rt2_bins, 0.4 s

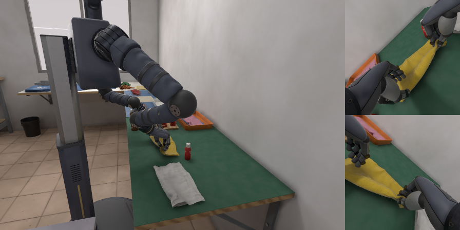R 297 -187 50, 15 0 -99, 97 -17 15, 0, tips 16 40 125, 22 52 126, 3 46 125, -13 47 122, -28 49 109. L 325 -17 51, 4 -6 -100, -87 49 -6, 32, tips 15 -23 125, 21 -69 125, 3 -70 125, -13 -70 122, -27 -73 109. Base. Camera -113 -931 522, 50 80 -33, 85 -52 3

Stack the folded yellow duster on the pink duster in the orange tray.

0 128 128 128 128 128 128 255 128 128 128 128 128 128 128 128 128 128 128 128 128 128 128 126 129 121 128 128 128 170 128 128 128 128 128 128 128 128 128 128 128 128 128 128 128 128 128 128
